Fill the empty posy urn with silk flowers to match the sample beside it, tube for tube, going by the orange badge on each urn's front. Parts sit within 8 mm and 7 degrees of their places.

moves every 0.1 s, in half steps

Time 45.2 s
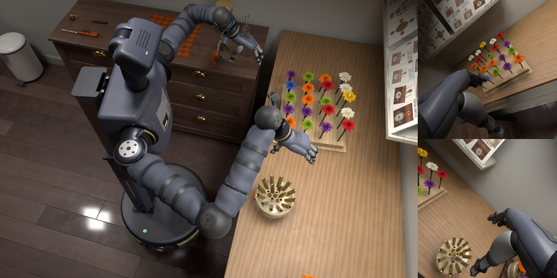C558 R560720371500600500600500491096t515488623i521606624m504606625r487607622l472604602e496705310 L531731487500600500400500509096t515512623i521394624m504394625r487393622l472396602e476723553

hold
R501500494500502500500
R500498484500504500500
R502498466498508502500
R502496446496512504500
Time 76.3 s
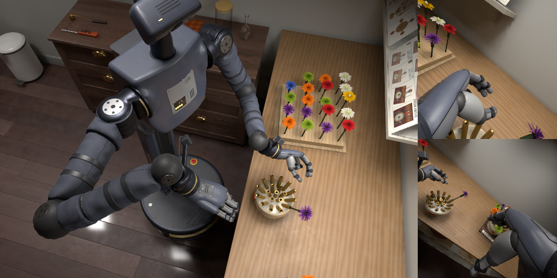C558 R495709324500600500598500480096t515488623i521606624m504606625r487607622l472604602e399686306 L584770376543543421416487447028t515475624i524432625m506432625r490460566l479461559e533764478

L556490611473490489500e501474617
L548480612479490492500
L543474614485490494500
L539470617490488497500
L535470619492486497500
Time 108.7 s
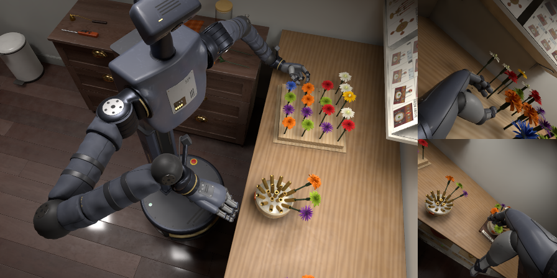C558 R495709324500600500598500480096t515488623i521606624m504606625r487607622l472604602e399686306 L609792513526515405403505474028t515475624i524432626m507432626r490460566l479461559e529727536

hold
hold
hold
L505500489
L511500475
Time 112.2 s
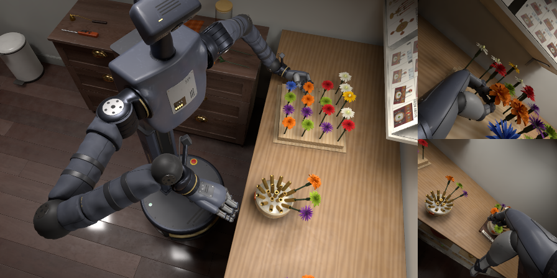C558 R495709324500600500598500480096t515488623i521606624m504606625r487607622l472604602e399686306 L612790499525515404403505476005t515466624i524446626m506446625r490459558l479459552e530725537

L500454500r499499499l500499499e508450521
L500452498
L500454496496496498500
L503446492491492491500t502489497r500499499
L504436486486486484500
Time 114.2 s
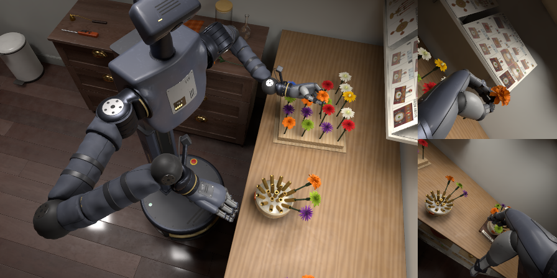C558 R495708324500600500598500480096t515488623i521606624m504606625r487607622l472604602e399686306 L603740437546488412411504454004t514465624i524447625m506446625r490458556l478458551e517737534

L472514378518516516500
L470518374519516514500
L466518375521516510500
L462520377523514507500
L455522380524510505500
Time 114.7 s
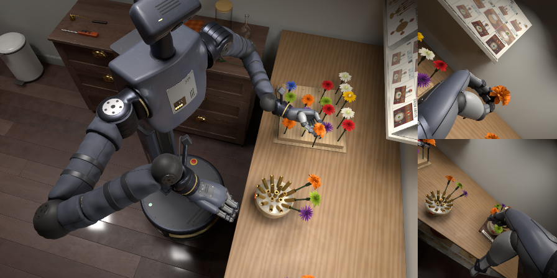C558 R495709324500600499598500480096t515488623i521606624m504606625r487607622l472604602e399686306 L595744406535507407406501465003t514465624i524447625m506446625r490458556l478458551e535744519

L449522381524508503500
L443518383526506501500
L439518382528504501500
L437518384530504501500
L439520382532504502500
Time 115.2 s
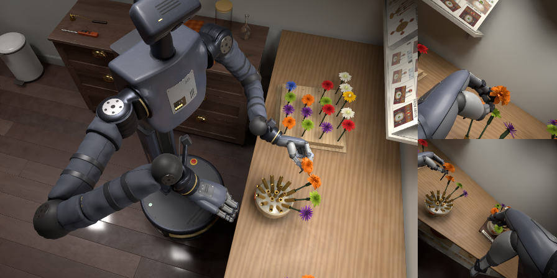C558 R495709324500600499598500480096t515488623i521606624m504606625r487607622l472604602e399686306 L578751372530533410405508471003t514465624i524447625m506446625r490458556l478458551e539759488

L445522381534504504500
L452524378536504506500
L459528379536504506500
L467532384536504506500
L474534396533504508500
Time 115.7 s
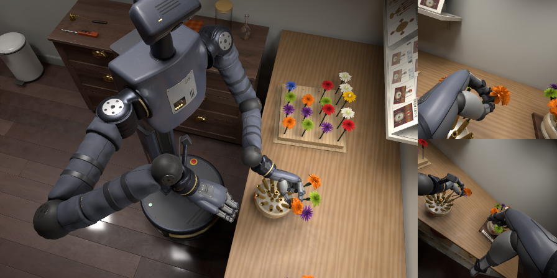C558 R495709324500600499598500480096t515488623i521606624m504606625r487607622l472604602e399686306 L566760340525561425403511477003t514465624i523447625m506446625r490458556l478458551e536760450

L479534419527502507500
L484534444519502506500
L491528473511502505500
L497522494506502503500
L500514504
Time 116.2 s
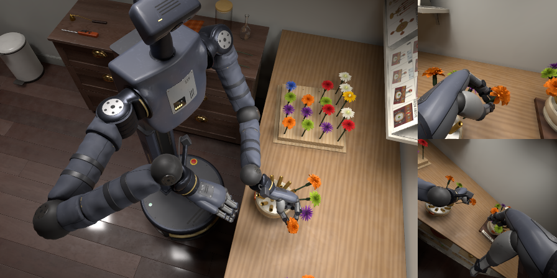C558 R495709324500600500598500480096t515488623i521606624m504606625r487607622l472604602e399686306 L563768330521571433402510480003t514465624i523447625m506446625r490458556l478458551e533756435

hold
hold
Lt504490497i499507497r500499499
hold
L501502506496496502500
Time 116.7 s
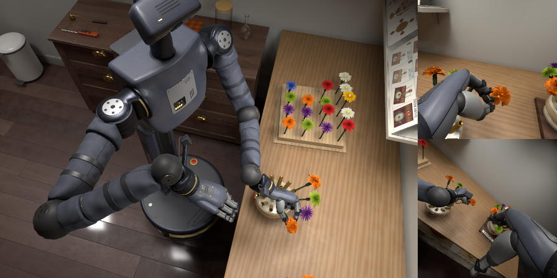C558 R495709324500600500598500480096t515488623i521606624m504606625r487607622l472604602e399686306 L563769330521571433402510480003t514465624i524448625m506446625r490457556l478458551e533757436

L501504510491494505500
L501506512487494507500
L501506510e502506514
L499510510496498502500
L499508506
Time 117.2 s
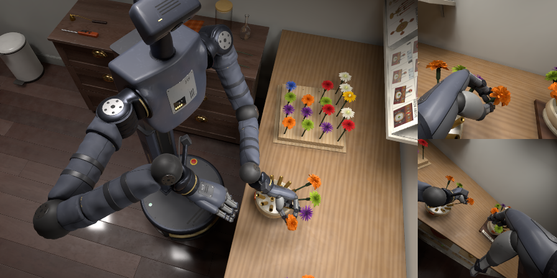C558 R495709324500600500598500480096t515488623i521606624m504606625r487607622l472604602e399686306 L563771333521567429403505476003t514465624i524448625m506446625r490457556l478458551e532759439

L499510506
L499508508
L499508508
L499512510
L501514510
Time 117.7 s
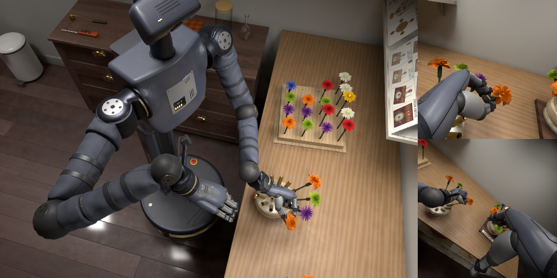C558 R495709324500600500598500480096t515488623i521606624m504606625r487607622l472604602e399686306 L563772334521567428403505476003t517465624i525448625m506447624r490457556l478458551e532760441

L501516512t500490497
L502500500
Lt496490497m500502500
hold
L500500500
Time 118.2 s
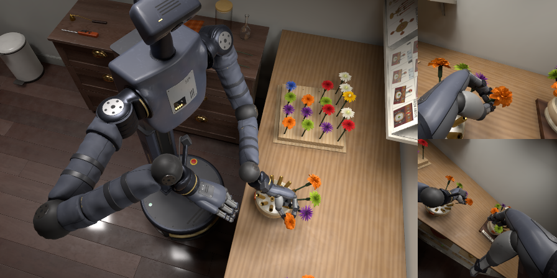C558 R495709324500600500598500480096t515488623i521606624m504606625r487607622l472604602e399686306 L563772334521567429403505476003t516465624i524448625m507446626r490457556l478458551e532760441

Lm499504498
hold
L500498498
L503492492
L501486488
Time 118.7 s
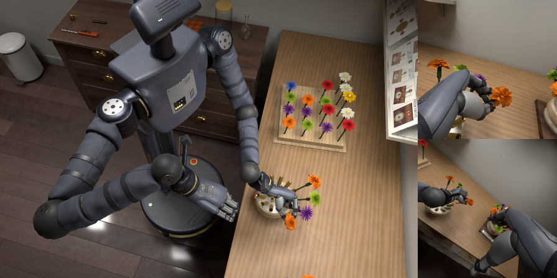C558 R495709324500600500598500480096t515488623i521606624m504606625r487607622l472604602e399686306 L563771333521567429403505476003t516465624i524449625m506446625r490457556l478458551e532759440

L500482484
L500482484
L501488492
hold
hold
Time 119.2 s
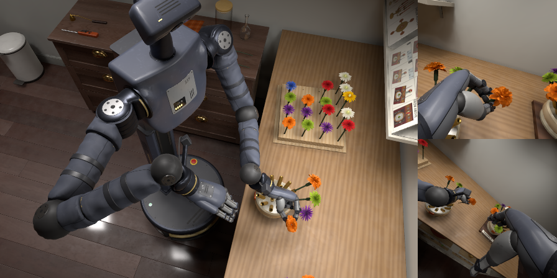C558 R495709324500600500598500480096t515488623i521606624m504606625r487607622l472604602e399686306 L563768331521567429403505476003t516465624i524449625m506446625r490457556l478458551e532758437

hold
hold
L500502500503496506500t498490497i498505499
L498504502509492513500
L498504504512488517500e503484474
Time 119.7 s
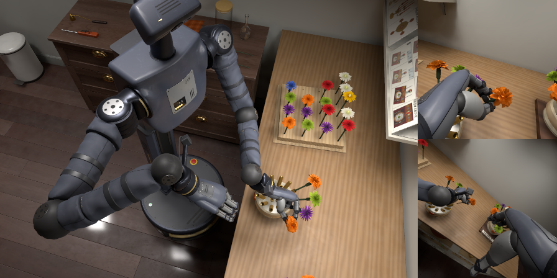C558 R495709324500600500598500480096t515488623i521606624m504606625r487607622l472604602e399686306 L563769331519571432404500472003t515465624i524448625m506446625r490457556l478458551e531757435

L497504506512486519500e515478474
L499506506509490513500
L500506504505494507500
hold
hold
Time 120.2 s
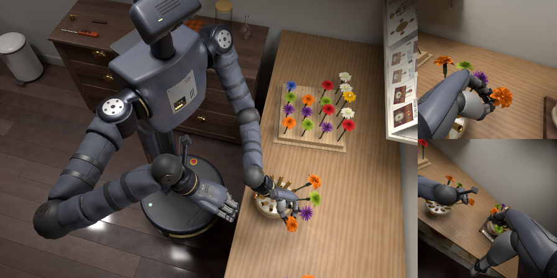C558 R495709324500600500598500480096t515488623i521606624m504606625r487607622l472604602e399686306 L563770332517576438406493466003t515465624i524449625m506446625r490457556l478458551e532754431

L500500502
hold
Lt497490497
L502500502498498502500
L502502504496498504500
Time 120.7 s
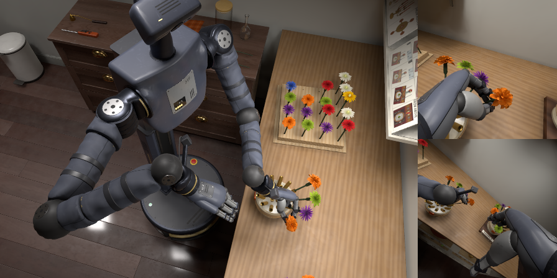C558 R495709324500600500598500480096t515488623i521606624m504606625r487607622l472604602e399686306 L563770333517576437406493465003t514465624i523449625m506446625r490457556l478458551e532755431

L499506506
L499508508
L499508508
L499508508t499491497i499505498m500505497
L499512508
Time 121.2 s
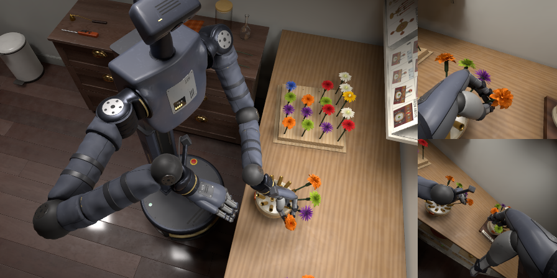C558 R495709324500600500598500480096t515488623i521606624m504606625r487607622l472604602e399686306 L563772334517575436407491465003t514465624i524449625m506446625r490457556l478458551e532756433

L499514510
L502496498500500500500
hold
hold
hold
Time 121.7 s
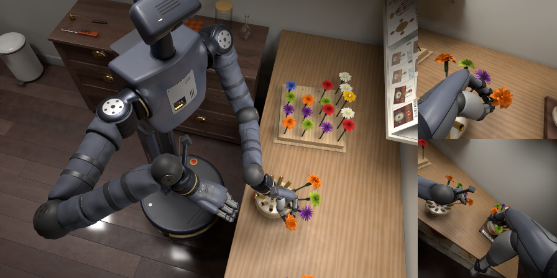C558 R495709324500600500598500480096t515488623i521606624m504606625r487607622l472604602e399686306 L563772334517575436407491465003t514465624i524449625m506446625r490457556l478458551e532756433

hold
hold
L500496496
L501492492
L501488490e507490489
L501486490e514486487
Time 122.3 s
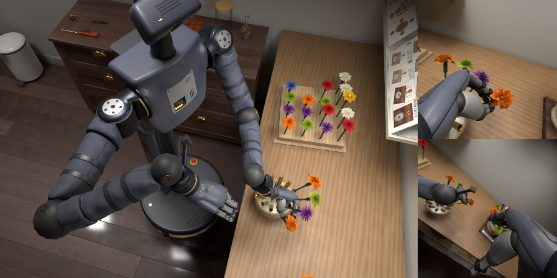C558 R495709324500600500598500480096t515488623i521606624m504606625r487607622l472604602e399686306 L563770333517575436407491465003t514465624i524449625m506446625r490457556l478458551e532755432

L501490492
hold
hold
hold
L498498502501490494500e505492493
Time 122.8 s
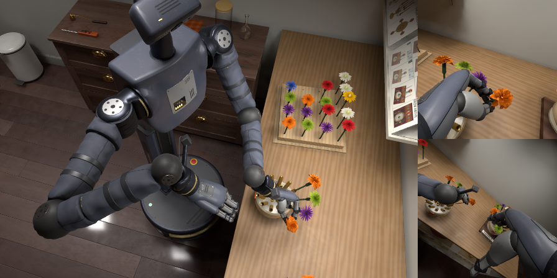C558 R495709324500600500598500480096t515488623i521606624m504606625r487607622l472604602e399686306 L563769332518575436407492465003t514465624i524449625m506446625r490457556l478458551e533754431

L496496504502480486500e508484481
L491496505502470478500e508476467
L489496505503464472500e501468456
L489496505503464472500e496462449
L490494503505468474500e492460449
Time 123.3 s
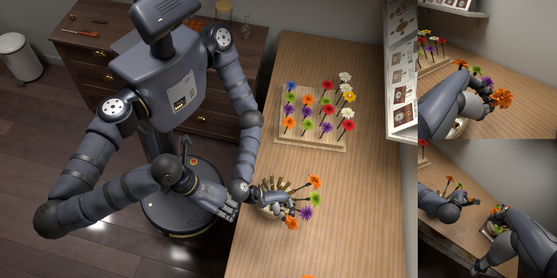C558 R495709324500600500598500480096t515488623i521606624m504606625r487607622l472604602e399686306 L562768333550569448421512440003t514465624i524449625m506446625r490457556l478458551e534747422

L492496503504474478500e491466455
L494496503502480484500e492472465
hold
hold
hold
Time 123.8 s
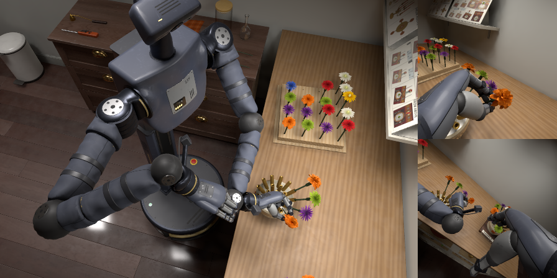C558 R495709324500600500598500480096t515488623i521606624m504606625r487607622l472604602e399686306 L561767334562564455430520431003t514465624i524449625m506446625r490457556l478458551e533741414

hold
L502504498498500504500
L504508496495502507500t500491497i498505497m500504498
L507510495495504509500
L509510495495506511500e515496506
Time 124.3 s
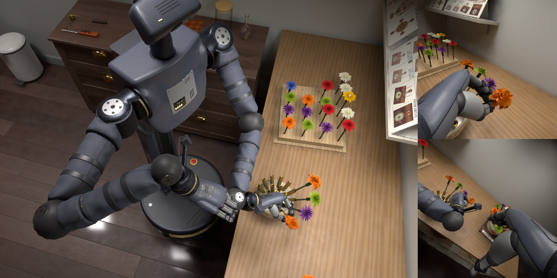C558 R495709324500600500598500480096t515488623i521606624m504606625r487607622l472604602e399686306 L562769333558566452428514432003t514465624i523449625m506446625r490457556l478458551e533742415

L506510497495504509500e518492504
Le512494501
L500504500
L500500500
hold
hold
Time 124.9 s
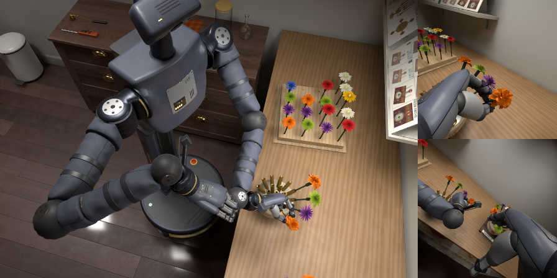C558 R495709324500600500598500480096t515488623i521606624m504606625r487607622l472604602e399686306 L563770332555567450427510433003t514465624i523449624m507446625r490457556l478458551e536741416

hold
L500500500504500502500
L498500500506498505500
L498502502
L499506506
L499510508
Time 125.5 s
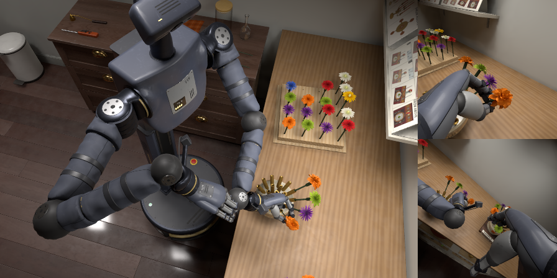C558 R495709324500600500598500480096t515488623i521606624m504606625r487607622l472604602e399686306 L562771333554569452427511432003t514465624i523449624m507446625r490457556l478458551e535741416

L499510510
L499508508
L499508508
L499508506
L499510508
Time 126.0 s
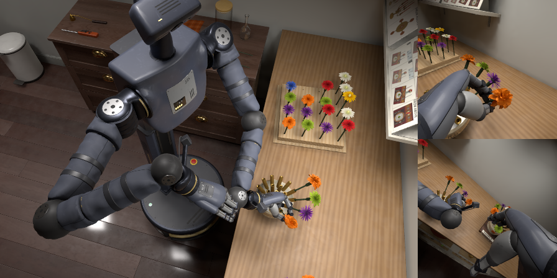C558 R495709324500600500598500480096t515488623i521606624m504606625r487607622l472604602e399686306 L562773335554569452427511432003t514465624i523449624m507446625r490457556l478458551e535742417

L499510508
L499510508
L499508508
L499508508
L499508508
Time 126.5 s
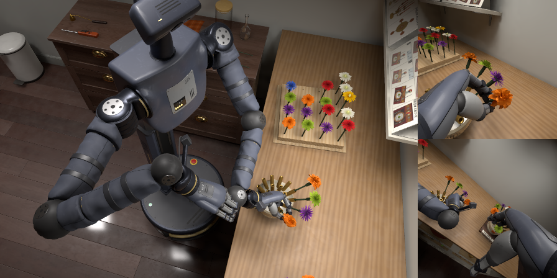C558 R495709324500600500598500480096t515488623i521606624m504606625r487607622l472604602e399686306 L562776337554569452427511432003t514465624i523449624m507446625r490457556l478458551e535744419

L499508506
L499508506
L499508506
L499506506
hold
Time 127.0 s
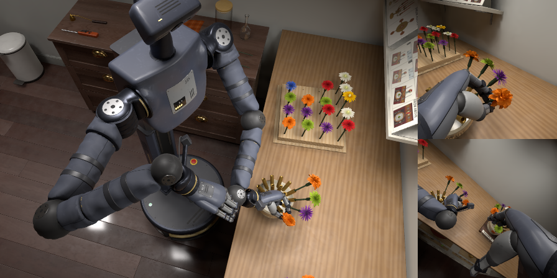C558 R495709324500600500598500480096t515488623i521606624m504606625r487607622l472604602e399686306 L562778338554569452427511432003t514465624i523449624m507446625r490457556l478458551e535745421

L500500500
hold
Lt501494498i500503499m500503498
Lt500499500i500501500m500501500
Lt500501500i500499500m500499500
Lt499502500i500498500m500497500
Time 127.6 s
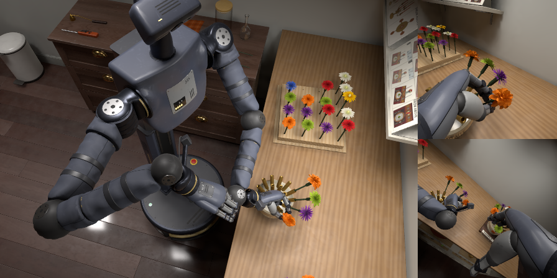C558 R495709324500600500598500480096t515488623i521606624m504606625r487607622l472604602e399686306 L562778338554569452427511432006t514467624i523448625m507445625r490457556l478458551e535745421

Lt500503500i500496500m500496500
Lt500505500i500493500m500493500r500500501l500500501
Lt501506500i500490500m500492500r500502504
Lt501503500r500501503l501502505
Lt501500500i500494500r500502506l500501503
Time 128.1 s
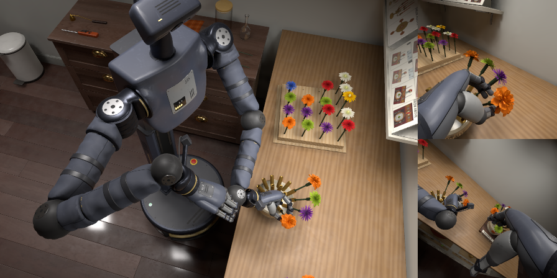C558 R495709324500600500598500480096t515488623i521606624m504606625r487607622l472604602e399686306 L562778338554569452427511432021t515473624i523438625m507436625r490459559l478459553e535745421

Lr500501505l501503504
L498498504t500502500i500495500m500496500r500500504l501502503
L491494511r500500502
L482488520r500500502l500500502
L471476527
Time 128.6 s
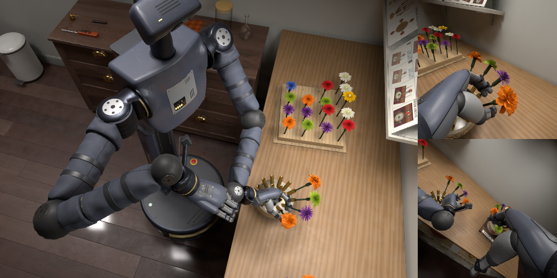C558 R495709324500600500598500480096t515488623i521606624m504606625r487607622l472604602e399686306 L559776341554569452427510432027t515474624i523432625m507432625r490460565l479462558e536746422

L468468531r500500502
L471470527l500499501e488522519
L479474522498502500500e475532525
L487470523492508497500e488530537
L497462526487516494500e506526551
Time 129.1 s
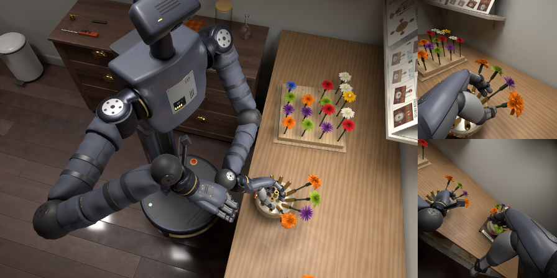C558 R495709324500600500598500480096t515488623i521606624m504606625r487607622l472604602e399686306 L553767348553567447424509435028t515474624i523432625m507432625r490459566l478461559e533752429

L513460524479526494500e518530571
L532462518473534493500e528528588
L547466513467540490500e549514600
L555468508465544488500
L562472505467544490500
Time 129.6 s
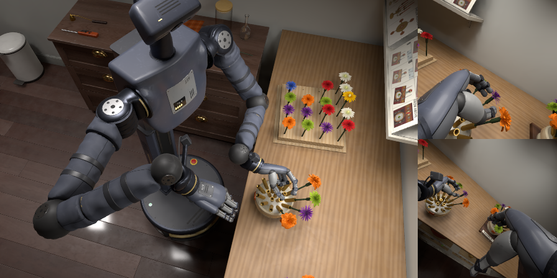C558 R495709324500600500598500480096t515488623i521606624m504606625r487607622l472604602e399686306 L563757350534545417407502463028t515474624i523432625m507432625r490459566l478461559e544757452

L564474503467544492500
L562478503467542492500
L562480505471542493500
L562480507472540495500e548450572
L563478511472538495500e539452563
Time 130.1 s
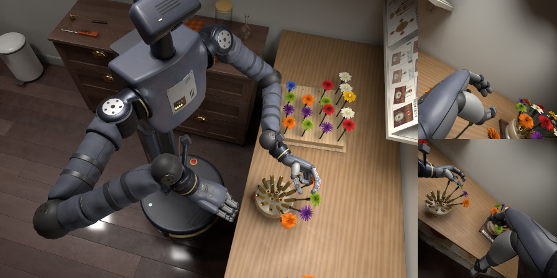C558 R495709324500600500598500480096t515488623i521606624m504606625r487607622l472604602e399686306 L578750351501518402400503500028t515474624i523432625m507432625r490459566l478461559e558747475

L560480521474538497500
L555480532478534499500
L545480549482528500500
L531480564486522502500
L517482582491512505500
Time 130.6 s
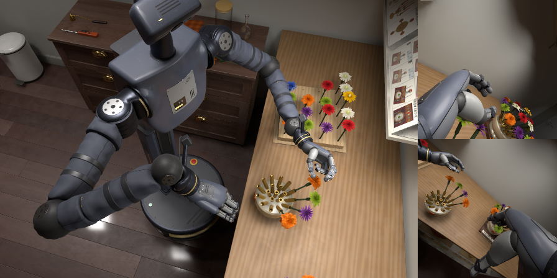C558 R495709324500600500598500480096t515488623i521606624m504606625r487607622l472604602e399686306 L588744361476502403403506524028t515474624i523432625m507432625r490459566l478461559e557743491

L505486599495500506500
L493494616497490506500
L484506625497480508500
L482518621493472505500e388528586
L483528611490468501500e351560555
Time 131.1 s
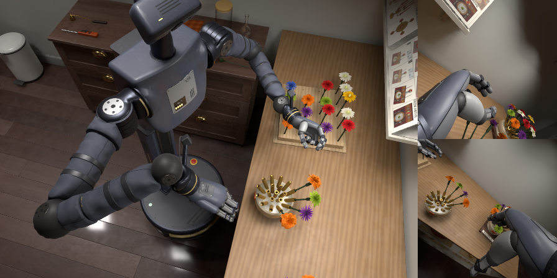C558 R495709324500600500598500480096t515488623i521606624m504606625r487607622l472604602e399686306 L586745394490497401401502510028t515474624i523432625m507432625r490459566l478461559e541743516

L487536597490468499500e332570525
L490538589490466499500e346552509
L485542595492458499500
L478542604492452499500
L469540615496448500500
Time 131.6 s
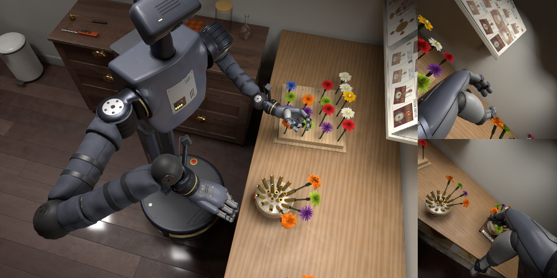C558 R495709324500600500598500480096t515488623i521606624m504606625r487607622l472604602e399686306 L583755421526491404404503474028t515474624i523432625m507432625r490459566l478461559e504752523

L464536621500444502500
L460532620504442504500
L459532614505442507500
L463536611507444509500e399476484
L467544609509444509500e427478486
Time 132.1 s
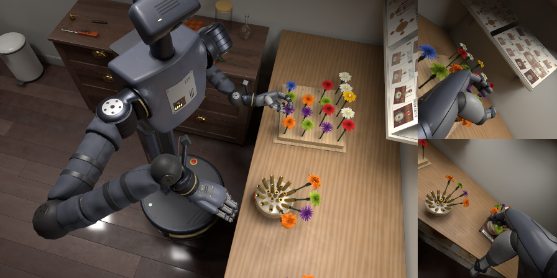C558 R495709324500600500598500480096t515488623i521606624m504606625r487607622l472604602e399686306 L574764453570498428428501430028t515474624i523432625m507432625r490459566l478461559e472746522

L474556604509444509500e462486494
L481568598509442511500e491500495
L488578591509444513500e509516489
L493584582509446513500e518528480
L499582564507454513500e529534479
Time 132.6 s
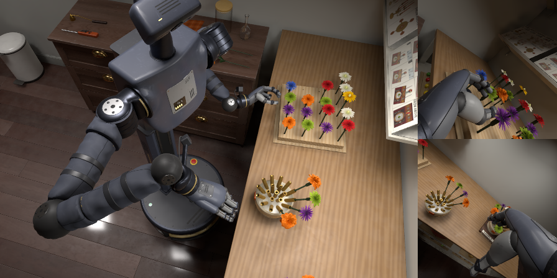C558 R495709324500600500598500480096t515488623i521606624m504606625r487607622l472604602e399686306 L571783479595510469469504405028t515474624i523432625m507432625r490459566l478461559e469746521

L503572547505462511500e525536473
L505552529503474508500e513530471
L502532516503484506500e504518478
L499516508502492504500
L500506502
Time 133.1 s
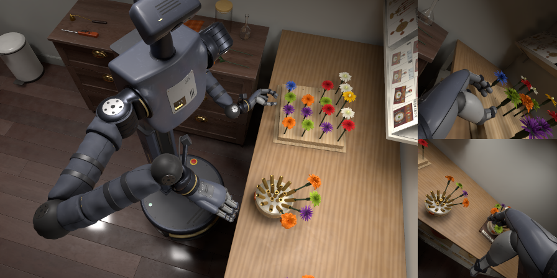C558 R495709324500600500598500480096t515488623i521606624m504606625r487607622l472604602e399686306 L572793486598516486485505401028t515474624i523432625m507432625r490459566l478461559e472752515

hold
hold
L514502500
L528502499
L543502497
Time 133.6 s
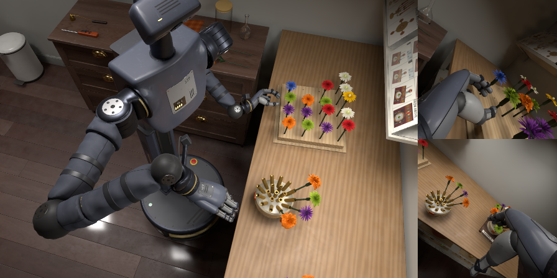C558 R495709324500600500598500480096t515488623i521606624m504606625r487607622l472604602e399686306 L575793486598516486485505401028t515474624i523432625m507432625r490459566l478461559e474753515

L551502496
L551502496
L545500495
L533498496500500500500
L521494496
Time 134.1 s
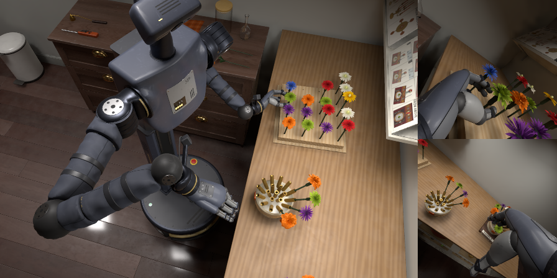C558 R495709324500600500598500480096t515488623i521606624m504606625r487607622l472604602e399686306 L587793485598516486485505401028t515474624i523432625m507432625r490459566l478461559e482757512

hold
hold
hold
Lt500495500i500503500m500504500
hold
Lm500504500
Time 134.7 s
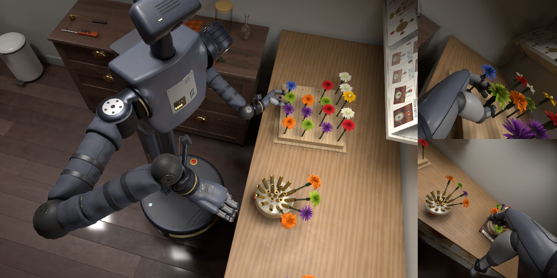C558 R495709324500600500598500480096t515488623i521606624m504606625r487607622l472604602e399686306 L588793485598516486485505401021t515470624i523434625m507435625r490459566l478461559e482758512

Lt500496500i500503500m500504500
Lm500504500
Lt500496500i500503500m500504500
Lt500496500i500503500m500504500
Lt500496500i500503500m500504500
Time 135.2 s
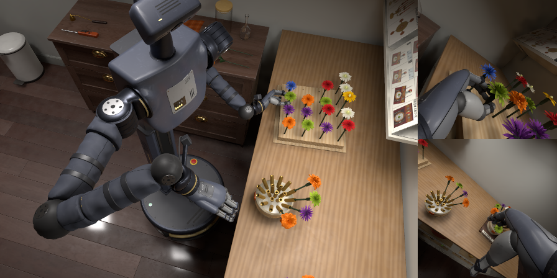C558 R495709324500600500598500480096t515488623i521606624m504606625r487607622l472604602e399686306 L588793485598516486485505401011t515465624i523438625m507440625r490459566l478461559e482758512

Lt500496500i500503500m500504500
Lt500501500i500503501m499500500
Li500504501
Lt500498499i500499500m500501499
Lt501492498i500501499m500504499r500500499
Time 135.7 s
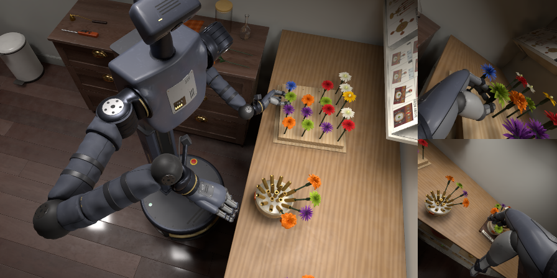C558 R495709324500600500598500480096t515488623i521606624m504606625r487607622l472604602e399686306 L588793485598516486485505401010t515466624i524440626m506441625r490459566l478461559e482758512

Lt501487497i499502498m500506498r500500497l500500497
Lt501487496i499505498m499506498l501500497
Lr500500497
Lm500507497r500500497l501499498
Lt501490497l501499498
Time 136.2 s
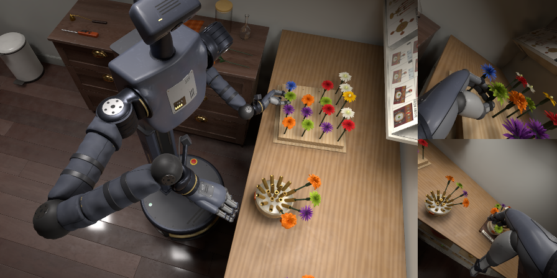C558 R495709324500600500598500480096t515488623i521606624m504606625r487607622l472604602e399686306 L588793485598516486485505401007t515463624i523440625m506442625r490460562l479460556e482758512

Li499505498r500500497l500500498
Lr500500497l500500498
hold
L500494500r500499497l500499498
L500486500
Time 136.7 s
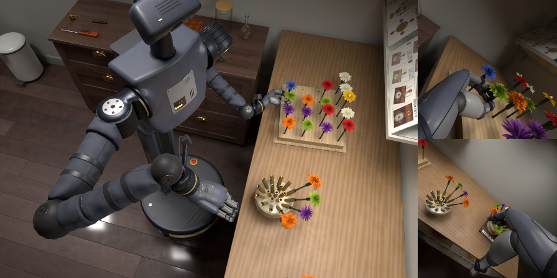C558 R495709324500600500598500480096t515488623i521606624m504606625r487607622l472604602e399686306 L588792485598516486485505401006t515463624i523441625m507443625r490459558l479459553e482757512

L502470500
L502452500i500504499r499499499l500499499e498488518
L502438500
L502430498500502498500
L507420491498506496500r500499499l500500499
